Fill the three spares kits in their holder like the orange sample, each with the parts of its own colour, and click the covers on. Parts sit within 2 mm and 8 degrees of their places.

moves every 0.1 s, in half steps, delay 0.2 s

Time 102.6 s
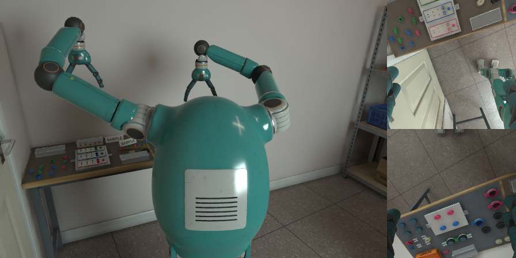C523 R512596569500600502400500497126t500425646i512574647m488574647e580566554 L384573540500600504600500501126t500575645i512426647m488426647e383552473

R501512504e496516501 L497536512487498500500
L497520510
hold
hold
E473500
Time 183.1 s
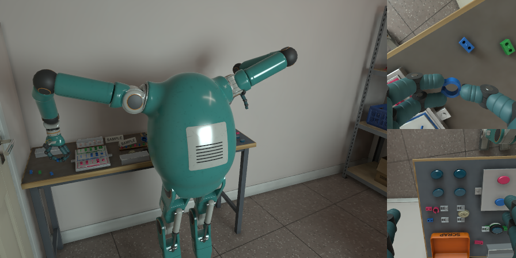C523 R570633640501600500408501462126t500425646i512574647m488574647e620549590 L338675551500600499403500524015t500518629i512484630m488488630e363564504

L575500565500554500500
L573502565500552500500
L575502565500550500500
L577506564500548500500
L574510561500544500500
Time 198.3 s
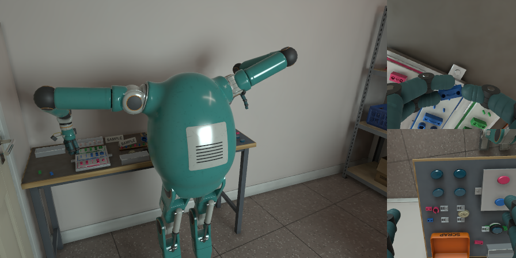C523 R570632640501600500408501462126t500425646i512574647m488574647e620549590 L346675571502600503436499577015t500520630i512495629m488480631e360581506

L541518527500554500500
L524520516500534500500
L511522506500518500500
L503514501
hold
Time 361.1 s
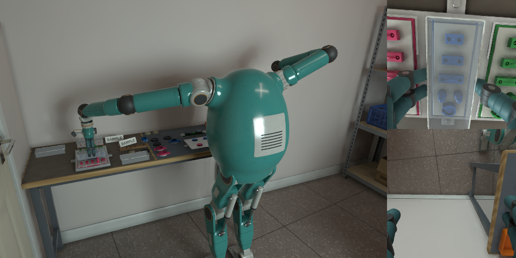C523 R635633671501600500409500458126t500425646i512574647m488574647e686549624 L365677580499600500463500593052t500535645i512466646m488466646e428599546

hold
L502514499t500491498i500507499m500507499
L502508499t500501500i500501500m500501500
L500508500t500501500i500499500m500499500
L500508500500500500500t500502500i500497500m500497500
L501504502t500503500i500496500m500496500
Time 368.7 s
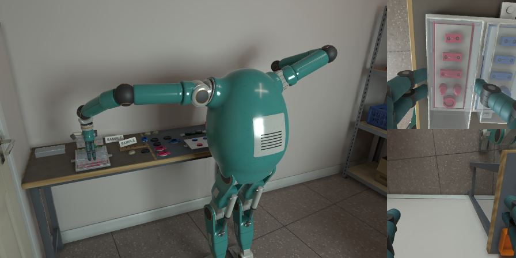C523 R635632672501600500409501458126t500425646i512574647m488574647e686549624 L372673562500600500464500593052t500535645i512465646m488465646e430582528

Lt500484497i500513498m500513498
L500502500t500482496i500514497m500514497
L501506497
L501510497
L500510500
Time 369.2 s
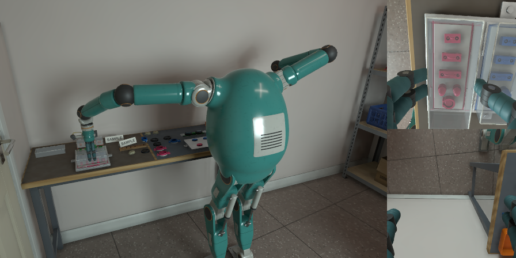C523 R635632672501600500409501458126t500425646i512574647m488574647e686549624 L372673562500600500464500593053t500535645i512465646m488465646e430583529

L500510500
L500508500
L500508500
L500510500
L500510500
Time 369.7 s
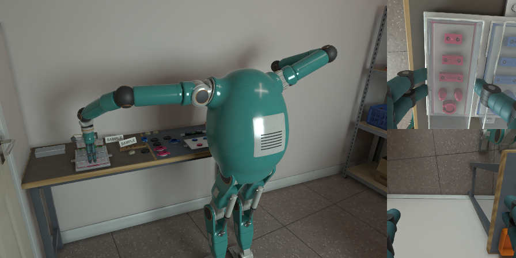C523 R635632672501600500409501458126t500425646i512574647m488574647e686549624 L372676562500600500464500593052t500535645i512466646m488466646e430584529

L500514500
L500518500
L500520500
L502524499
L502526499
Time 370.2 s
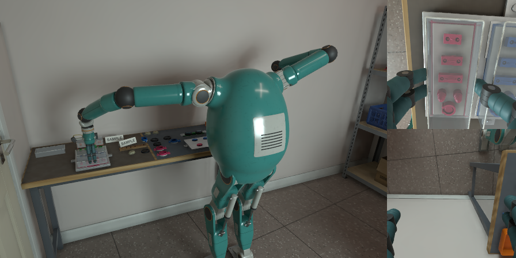C523 R635633672501600500409500458126t500425646i512574647m488574647e686549624 L372676562500600500464500593052t500534645i512465646m488465646e430586529

hold
hold
hold
L501516497t500487498i500511499m500511499
L501510497t500495500i500504500m500504500
L501508497t500501500i500499500m500499500
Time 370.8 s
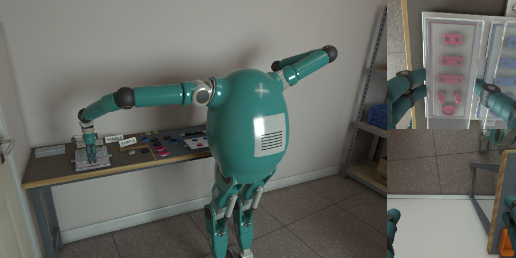C523 R635633671501600500409500458126t500425646i512574647m488574647e686549624 L372677562500600500464500593052t500534645i512465646m488465646e430586529

Lt500502500i500498500m500498500
Lt500503500i500497500m500497500
Li500497500m500497500
L501498497
L501492497i500499500m500499500
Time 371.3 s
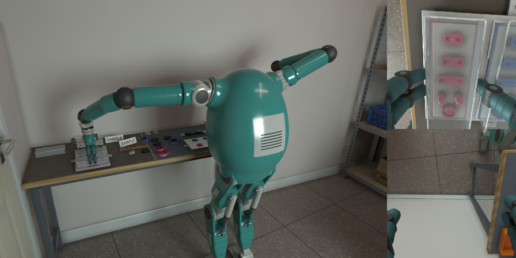C523 R635632672501600500409501458126t500425646i512574647m488574647e686549624 L372678562500600500464500593057t500537645i512463646m488463646e430586529

L500478500
L501466504
L512452521500502500500t500501500
L526444542t500505500i500497500m500497500
L542454566500502500500i500496500
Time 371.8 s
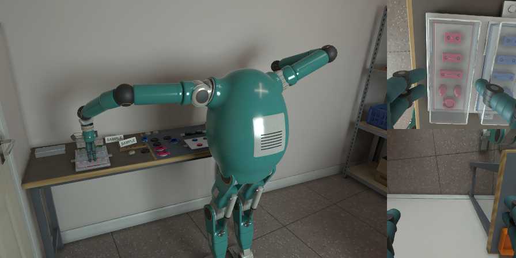C523 R635632672501600500409501458126t500425646i512574647m488574647e686549624 L373672562500600500464500593060t500539645i512461646m488461646e430582528

L553470583499504498500i500496501m500497501
L558484592499504498500m500498501
L559492594500504500500t500501500
L559498596500504500500
L559500596502504499500
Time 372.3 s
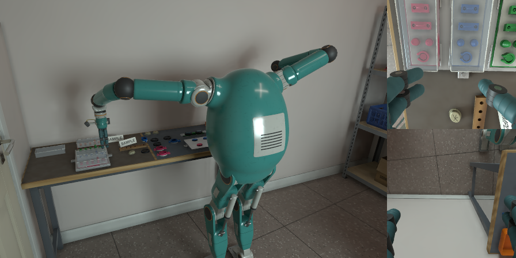C523 R635632672501600500409501458126t500425646i512574647m488574647e686549624 L386663583500600500467500594069t500543645i512457647m488457647e430576530

L559506596502504499500
L556510593499504498500
L548516576
L538520559500502500500
L524524538
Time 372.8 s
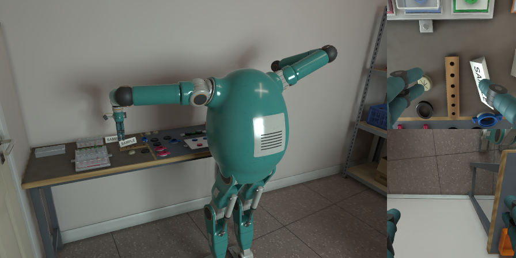C523 R635632672501600500409501458126t500425646i512574647m488574647e686549624 L402665609501600500471500596070t500544645i512457647m488457647e427587540

L511522519
L505514507
hold
hold
hold
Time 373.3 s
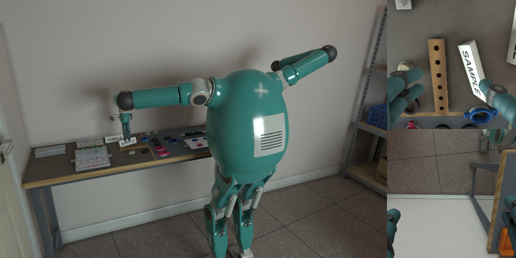C523 R635632672501600500409501458126t500425646i512574647m488574647e686549624 L406669616501600500471500596070t500544645i512457647m488457647e427594547

B500501500
B500503500
B500506499
B501510499
B501514498
B501517498
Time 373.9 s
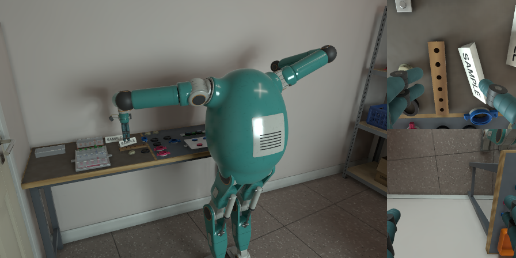C523 R634633671501600500409500458126t500425646i512574647m488574647e685549623 L405669616501600500472500596070t500544645i512457647m488457647e426594547

B501520498
B502523498
B502526497
B502528497
B502530496
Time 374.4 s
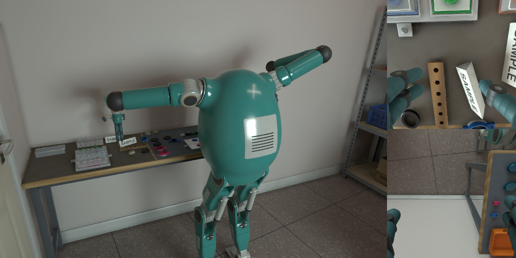C523 R624633666501600500409500459126t500425646i512574647m488574647e676549619 L395669613501600500472500596070t500544645i512457647m488457647e417594544

B502533496
B502535496
B502535496
B502536496
B502537496
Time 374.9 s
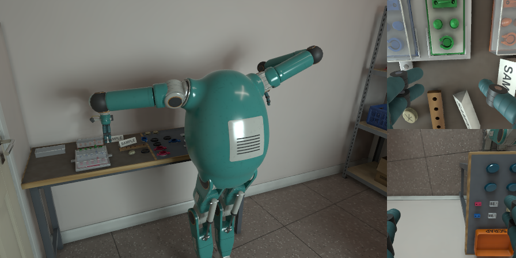C523 R609632659501600500408501460126t500425646i512574647m488574647e661549611 L379669609501600500474500597070t500544645i512457647m488457647e400594540

B502539496
B503539496
B503539496
B502538495
B502537495
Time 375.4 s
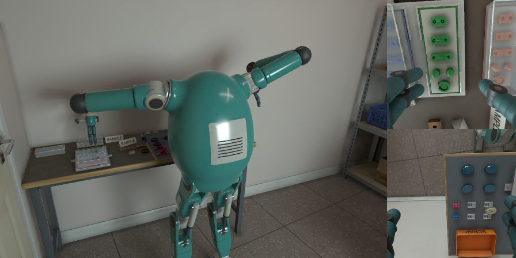C523 R590632651501600500408501462126t500425646i512574647m488574647e642549602 L360669605501600500475500597070t500544645i512457647m488457647e380594535

B502535496
B502534497
B502533496
B502531496
B502529497
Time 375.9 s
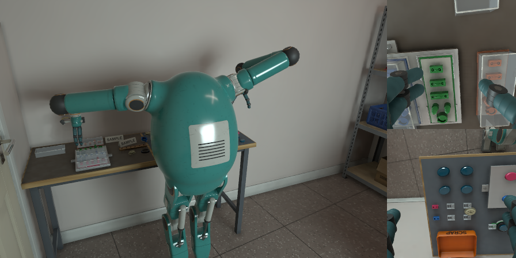C523 R573632643501600500407501463126t500425646i512574647m488574647e624549594 L342669601501600500477500597070t500544645i512457647m488457647e361594531

B502526497
B502523497
B501520498
B501518498
B501515498
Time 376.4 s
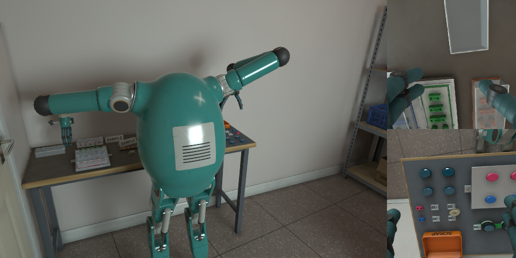C523 R560632638501600500407501464126t500425646i512574647m488574647e609549587 L328670598501600500478500598070t500544645i512457647m488457647e346594528

B501511499
B500507500
B500504500
hold
hold
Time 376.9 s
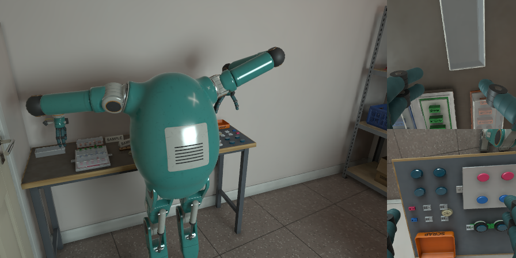C523 R555632636501600500406501465126t500425646i512574647m488574647e603549585 L322670597501600500478500598070t500544645i512457647m488457647e339594527

hold
L493488499497498499500
L483478496496496500500
L459476496493492499500
L436484493489488496500
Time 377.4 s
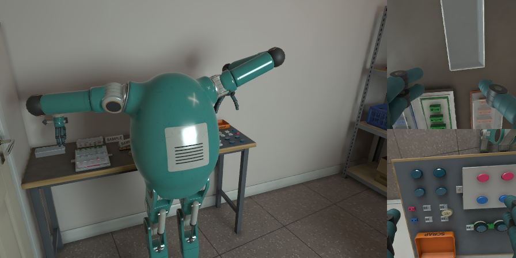C523 R555633636501600500406501465126t500425646i512574647m488574647e602549585 L322669597501600499478501598070t500544645i512457647m488457647e338594527

L420494492485486496500
L415506491483484496500
L431522493486486497500
L453534497490492498500
L475534498493496499500
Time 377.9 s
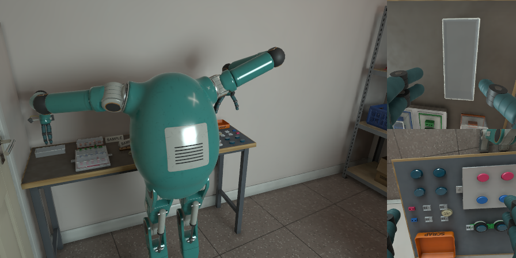C523 R555632636501600500406501465126t500425646i512574647m488574647e602549585 L302666594505599488466514593070t500544645i512457647m488457647e339596538

L493526499
L499514498
L500506500
hold
hold
